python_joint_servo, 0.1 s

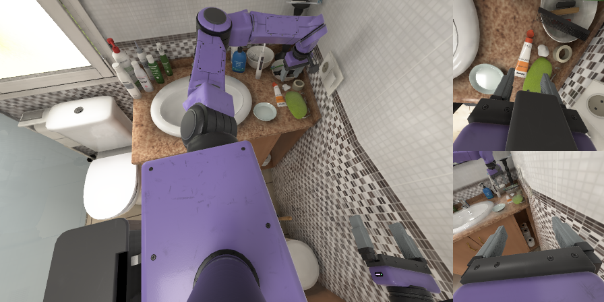R joints 102 66 59 133 85 -2 -1, 438 -36 1049, 37 88 -28, 91 -40 -5, 94. L joints -42 102 -147 85 60 91 -112, 494 593 998, 11 22 -97, 99 1 11, 56. Torso joints 788. Camera 64 60 1482, 10 42 -90, 97 -24 0
right.servo_j([1.776, 1.151, 1.028, 2.318, 1.481, -0.034, -0.021])
right.gripper.move(0.094)
left.servo_j([-0.729, 1.784, -2.565, 1.476, 1.046, 1.582, -1.949])
left.gripper.move(0.056)
torso.move(0.788)

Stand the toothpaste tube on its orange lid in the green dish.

right.servo_j([1.787, 1.150, 1.022, 2.320, 1.478, -0.035, -0.013])
left.servo_j([-0.852, 1.893, -2.588, 1.441, 1.003, 1.525, -1.920])
torso.move(0.787)
